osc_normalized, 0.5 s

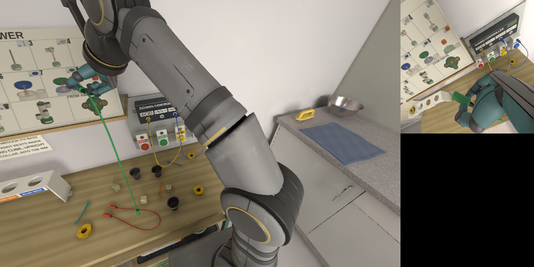R 396 272 605, 12 90 -42, 67 -39 -64, 3, tips 16 28 90, 15 49 92, 5 37 53. Base. Head -20 40. Camera 19 130 744, 72 -26 -64, -34 -94 0

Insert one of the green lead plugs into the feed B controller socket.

[0.150, -0.862, -0.015, -0.385, 0.153, -0.523, 1.00, 0.009, 0.045, -0.024, 0.011, -0.041, -0.039, 0.000, 0.000, 0.000, 0.000, 0.000, 0.000, 0.000, 0.000]
